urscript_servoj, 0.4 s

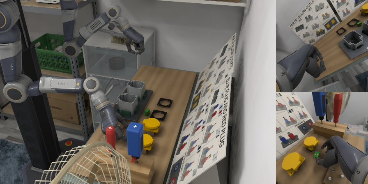R joints -26 1 9 87 -48 -58 123, 525 -200 47, 65 16 -74, 24 -97 0, 25, tips 15 19 124, 15 75 125, 6 44 74, -10 40 66, -21 39 60. L joints 33 1 -16 124 10 -89 -14, 403 257 164, 0 0 -100, -100 1 0, 0, tips 17 -37 106, 19 -56 108, 7 -43 74, -10 -41 66, -22 -39 59. Torso joints 657. Base. Camera 806 -897 743, -27 79 -55, 95 31 -1
servoj([-0.4473, 0.0094, 0.1492, 1.5249, -0.8302, -1.0193, 2.1445]) # right
rq_move(188) # right
set_thumb([0.015, 0.019, 0.124]) # right
set_index([0.015, 0.075, 0.125]) # right
set_middle([0.006, 0.044, 0.074]) # right
set_ring([-0.010, 0.040, 0.066]) # right
set_little([-0.021, 0.039, 0.060]) # right
servoj([0.5793, 0.0103, -0.2879, 2.1726, 0.1823, -1.5572, -0.2499]) # left
rq_move(255) # left
set_thumb([0.017, -0.037, 0.106]) # left
set_index([0.019, -0.056, 0.108]) # left
set_middle([0.007, -0.043, 0.074]) # left
set_ring([-0.010, -0.041, 0.066]) # left
set_little([-0.022, -0.039, 0.059]) # left
set_torso([0.657])
set_base([0.000, 0.000, 0.0000])

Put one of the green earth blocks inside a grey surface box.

servoj([-0.4433, 0.0609, 0.1496, 1.4242, -0.8599, -0.9834, 2.1846]) # right
set_middle([0.006, 0.043, 0.074]) # right
rq_move(254) # left
set_index([0.018, -0.056, 0.108]) # left
set_middle([0.007, -0.043, 0.073]) # left
set_ring([-0.010, -0.041, 0.065]) # left
set_little([-0.021, -0.039, 0.059]) # left
